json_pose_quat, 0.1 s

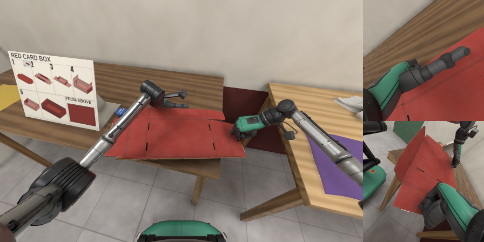R 479 -254 788, 0 10 -100, 10 99 10, 0, tips 21 44 80, 18 41 121, 6 43 75, -10 40 66, -23 39 60. L 576 84 828, -15 -1 -99, -99 -6 15, 48, tips 123 -19 41, 23 -80 105, 5 -85 111, -13 -79 106, -37 -118 91. Base. Head 0 42. Camera 132 0 1306, 66 0 -75, 0 -100 0
{"right": {"position": [0.479, -0.254, 0.788], "rotation": [0.001, -0.052, -0.997, -0.049], "gripper": 0.000, "thumb": [0.021, 0.044, 0.080], "index": [0.018, 0.041, 0.121], "middle": [0.006, 0.043, 0.075], "ring": [-0.010, 0.040, 0.066], "little": [-0.023, 0.039, 0.060]}, "left": {"position": [0.576, 0.084, 0.828], "rotation": [0.055, 0.727, -0.682, -0.051], "gripper": 0.048, "thumb": [0.123, -0.019, 0.041], "index": [0.023, -0.080, 0.105], "middle": [0.005, -0.085, 0.111], "ring": [-0.013, -0.079, 0.106], "little": [-0.037, -0.118, 0.091]}, "base": [0.000, 0.000, 0.000], "head": [-0.001, 0.734]}

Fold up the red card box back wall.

{"right": {"position": [0.480, -0.256, 0.806], "index": [0.018, 0.042, 0.122], "ring": [-0.010, 0.040, 0.067], "little": [-0.022, 0.039, 0.060]}, "left": {"position": [0.576, 0.084, 0.827], "index": [0.023, -0.081, 0.105], "ring": [-0.014, -0.078, 0.105], "little": [-0.038, -0.119, 0.090]}, "head": [-0.003, 0.734]}
